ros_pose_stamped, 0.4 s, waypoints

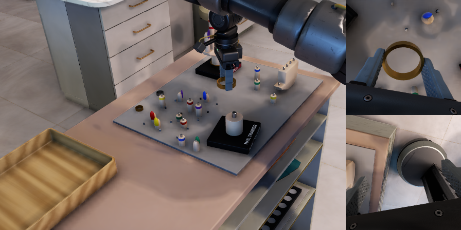R 400 -221 260, 0 0 -100, -68 -73 0, 110. L 548 204 89, 1 1 -100, 92 -39 1, 56. Camera -331 851 708, 74 -38 -56, -51 -86 -8
right_pose: {position: {x: 0.3997, y: -0.2212, z: 0.2602}, orientation: {x: -0.931, y: 0.365, z: 0.000, w: 0.001}}
right_gripper: {position: 0.1100}
left_pose: {position: {x: 0.5476, y: 0.2037, z: 0.0892}, orientation: {x: 0.833, y: 0.554, z: 0.006, w: 0.000}}
left_gripper: {position: 0.0559}

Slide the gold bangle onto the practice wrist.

right_pose: {position: {x: 0.3997, y: -0.2205, z: 0.2604}, orientation: {x: -0.931, y: 0.365, z: 0.000, w: 0.000}}
left_pose: {position: {x: 0.4032, y: 0.2870, z: 0.1219}, orientation: {x: 0.799, y: 0.601, z: 0.000, w: 0.000}}
left_gripper: {position: 0.0459}
